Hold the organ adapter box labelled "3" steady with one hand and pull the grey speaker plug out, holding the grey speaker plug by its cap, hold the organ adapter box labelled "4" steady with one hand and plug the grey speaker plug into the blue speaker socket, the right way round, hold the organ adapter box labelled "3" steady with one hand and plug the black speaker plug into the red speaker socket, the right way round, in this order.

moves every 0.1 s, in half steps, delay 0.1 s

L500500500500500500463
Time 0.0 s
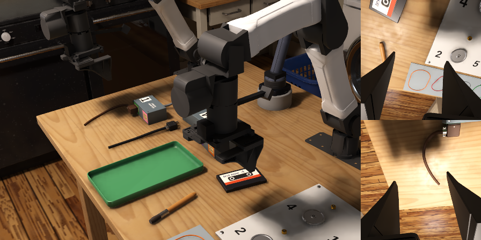C529 R434641577500600499558500418075 L520640456500600500558500419075

R506498501502494501500 L496502507
R518496502504486500500 L490504517501498498500
R532494505508474502500 L482508529502494497500
R545494507510466504500 L473512540505492496500
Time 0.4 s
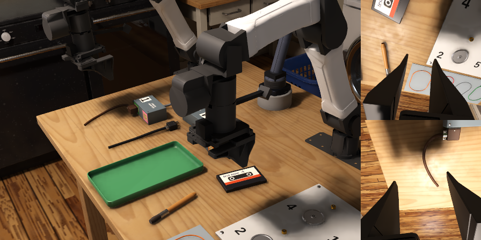C529 R437640577499600502564502423075 L519641459500600501559501419038

R558492509512460503500 L466514552505490496500
R564490511512456503500 L462514561505490496500
R566490510512456503500 L460516569506488494500
R571490511511456505500 L457518574506488494500
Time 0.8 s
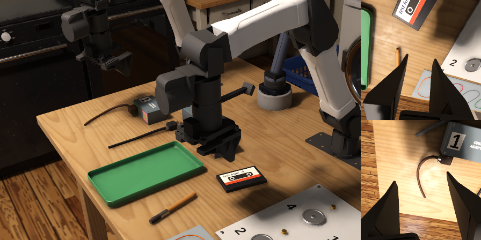C529 R449639579497600509582508443075 L512644469503600504564501423038

R574492513511456505500 L455518581506486494500
R575496515511456505500 L456518588506486494500
R574498517511456505500 L455520589509486494500
R572498520511456505500 L455520589509486494500
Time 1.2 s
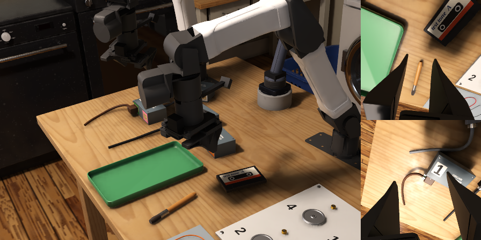C529 R461638581492599514593512465075 L505647483506600508569502428038

R574500522511454505500 L455520592506486494500
R571504522512456503500 L458520596506486494500
R570506524512456503500 L461520598506484494500
R567508525512456503500 L461518603506484494500
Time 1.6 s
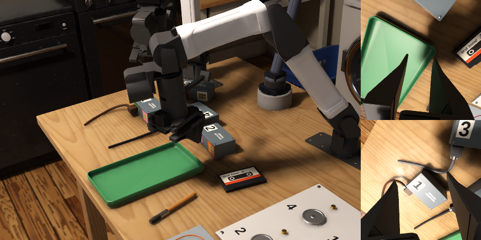C529 R475638584486597518599515493075 L497650500508599512575502434038

R563510524512456503500 L464516605506486494500
R556514523514456504500 L467514604508486495500
R554518523514454504500 L472512607508486495500
R550522521514454504500 L475510606505486496500
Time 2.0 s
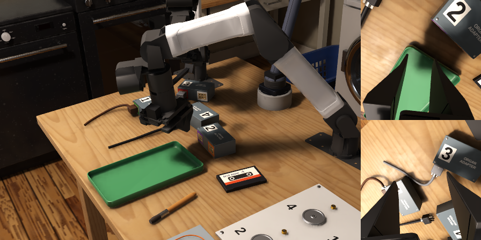C529 R489641589479595521596516525075 L490653521510598518581502442038

R543526517515454502500 L479506607505486496500
R539530512517456503500 L484502607504488498500
R534530509517456503500 L490500609505488499500
R531528507516456505500 L496500610505488499500
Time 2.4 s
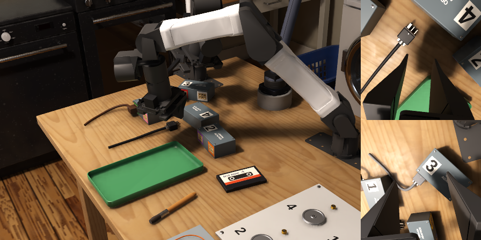C529 R496645591472593523586514549075 L486654538509597520585503448038

R527526502514456504500 L500500608504490498500
R523524500515458502500 L500500603504490498500
R520524498515458502500 L502500600503492499500
R517522499516458505500 L505500595503492499500
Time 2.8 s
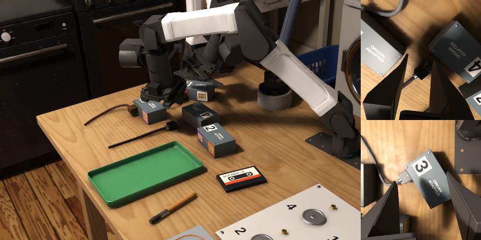C529 R501650592465591523570509571075 L486654557509597523588503453038

R515520498514460504500 L509502585503492499500
R513518498514462504500 L509504573
R508514498511468502500 L507506561502494501500
R507512497508476502500 L506506548
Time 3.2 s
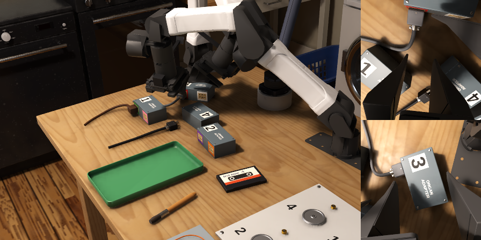C529 R504654592457587522548502588075 L488654573508597525590504457038

R505508496506484501500 L505504534
hold
hold
hold
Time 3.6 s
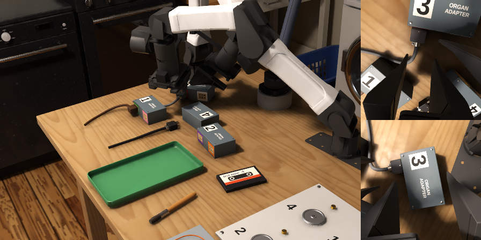C529 R505654592455587522542500591075 L489654578507597525591505458038

R510512495497498498500
R520522494493498496500
R526530492493498496500
R525532494494500494500
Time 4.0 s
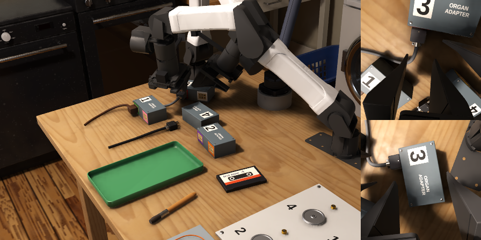C529 R507657591456588519541501591075 L489654578507597525591505458038

R518530497
R510528499
R504522500
R502516501
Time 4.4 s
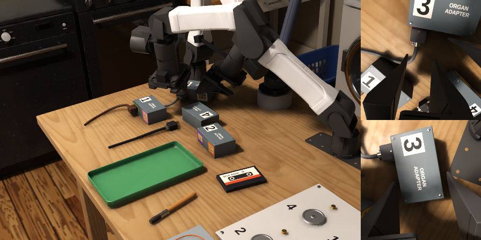C529 R510662590457589517541502591075 L489654578507597525591505458038

R502510501
hold
hold
R502502501500500500460
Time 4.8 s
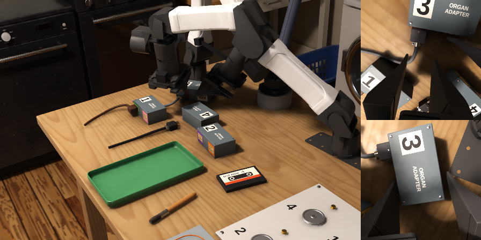C529 R510663590457589517541502591075 L489654578507597525591505458038

R502502501500500500460
R500502500500502500460
R502502501500502500490
R501502498500500500490
R502498485500500500490
R502496471
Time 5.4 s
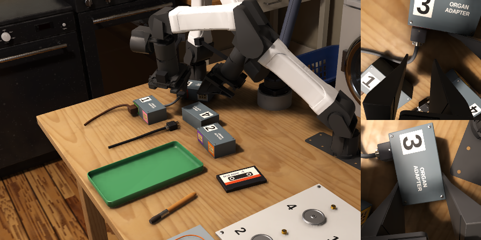C529 R510663590457589517541502591060 L489654578507597525591505458038

R501496463
R499498464500498500500
R498500468
R500500474
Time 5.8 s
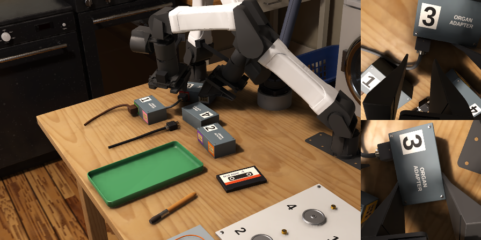C529 R510663585458589518542502591060 L489654578507597525591505458038

R499502486
R499504497
R499504502
hold
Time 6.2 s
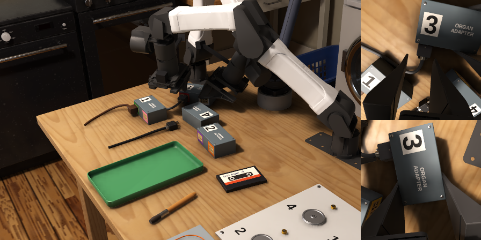C529 R510663583458589518542502591060 L489654578507597525591505458038

hold
R522522483492500486500 L502514504500498496500
R530526478490502482500 L506524509502496492500
R530526478 L505522508
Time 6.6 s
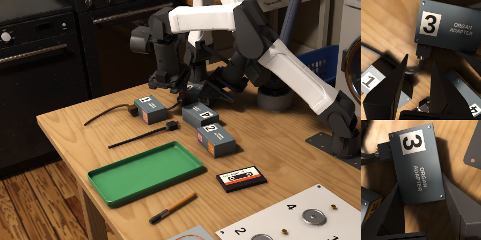C529 R510663583457589517542502591060 L489655578507596525591504458038

hold
hold
hold
L502514504502498497500
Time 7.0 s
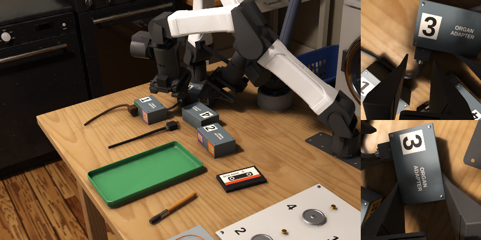C529 R510663583458589517542503591060 L490657579509596526591502459038

L503526507501498494500
L505532508
L503530507
L501524505
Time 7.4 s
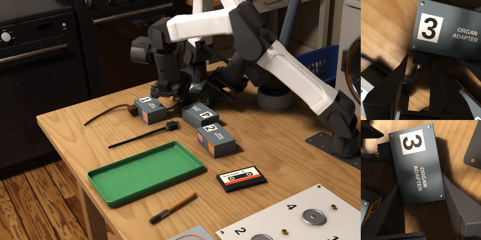C529 R510663583458589517542503591060 L490661579512596526591500459038

L500518504
hold
hold
hold
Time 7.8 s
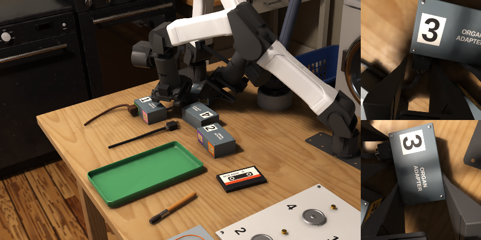C529 R510663583458589517542503591060 L490664580511596526591500459038

R527522483 L503504507501500498500
R527522483492502486500 L506504509501500498462
L505502508501500498500
hold
R524522484
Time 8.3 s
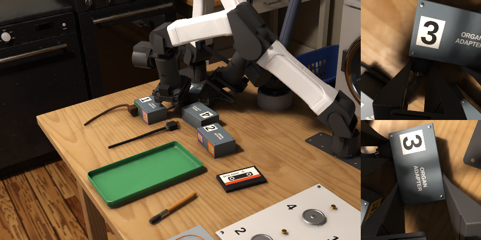C529 R511663583458589517542503591060 L491664580512596526591500459024

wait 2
R530520504499510483500 L497508486492482502500
R536518525505518480500 L490514470484474507500
R542514542514526478500 L478520459476506509500
R547512557520534475500 L471522452470536507500
R548510560 L473524448470506510500
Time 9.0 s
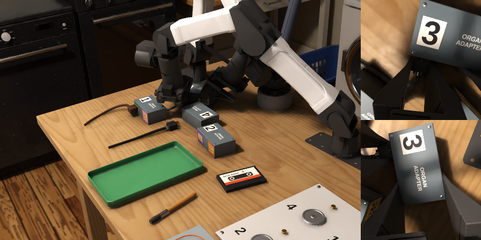C529 R511663584458589518542502591060 L490665579509596525593500463024

L481524446473462514500
L477526449474484512500
L471522452473534509500
L471522452473546509500
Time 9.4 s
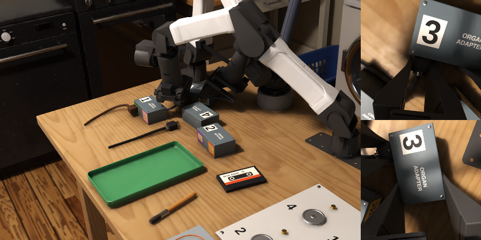C529 R511663584459589518543501590060 L490665579509597524593500464024

L475522452
hold
hold
R541514544516524477500 L475524445476474516500
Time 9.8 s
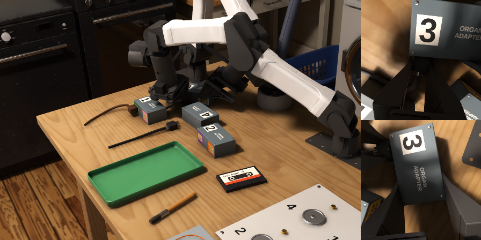C529 R511663584459589518544502590060 L490664579515597521586498449024

R537516532511520478500 L477524441475450518500
R536516529510520480500 L474526442474482515500
L471524445472530511500
L472522446472508511500
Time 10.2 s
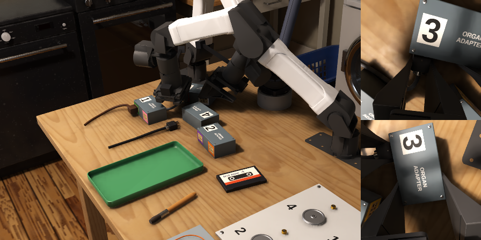C529 R511663584458589518543501590060 L490665578511597524591500459024

R538518530 L477524446474466515500
R535518524507518481500 L477524453477486511500
R533518515504516482500 L475520461480528509500
R531520510502514482500 L479516466481510507500
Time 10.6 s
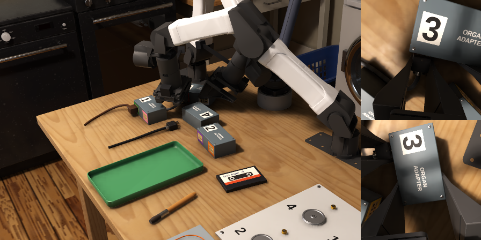C529 R511663584458589518543502590060 L489665578511597524591499459024

R530520504499510483500 L485516467485468509500
R529520502 L484518469485486509500
R528522501499510483500 L480516471486528508500
R529522499497508482500 L482514472486508508500
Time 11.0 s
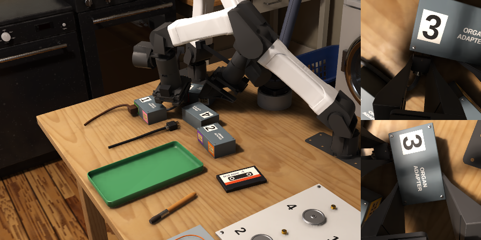C529 R511663583458589518543502590060 L489664578511596524591500459024

R527522498496506484500 L489514472487468506500
R526522495 L489514477489486507500
R524522491495504485500 L485512486490530505500
R523522489 L490508489492518505500
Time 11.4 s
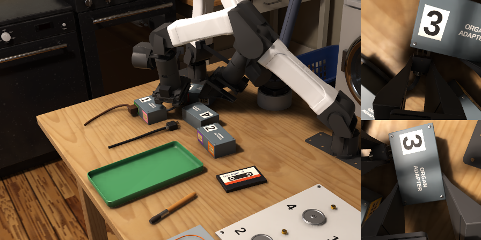C529 R511663583458589517543502590060 L489665576510597524593500463024

R523522486492502486500 L500506493496476502500
R524522484 L500504493499472502500
R522522483 L495498497501496503500
L494498499501510503500
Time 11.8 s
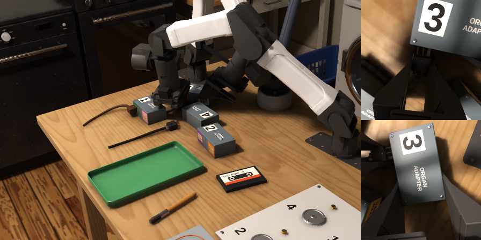C529 R511663583458589517543503590060 L489666576510597522593499463024

hold
L497502498500502500500
hold
R522522483492500486500
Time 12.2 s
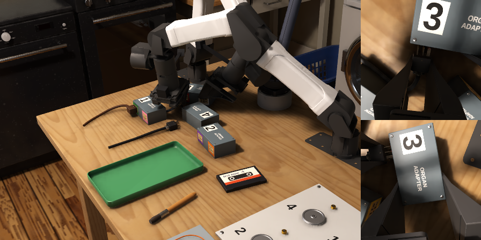C529 R510663583458589517543502590060 L489665576510597522591500458024

hold
R521520485
R512510491497500493500
R502502497500500500515
R502502497
R502502497
hold
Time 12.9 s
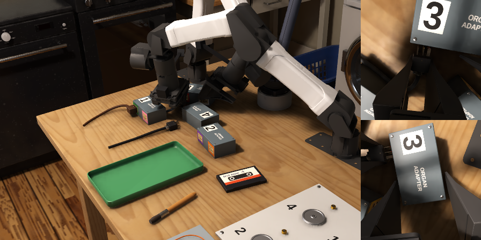C529 R510663583457589518542502591075 L489665576510597522591500458024

L496500500
R502494497 L496492500
R502482497497500498500 L493480500501500503500
R502462497495500497500 L492464498503502507500
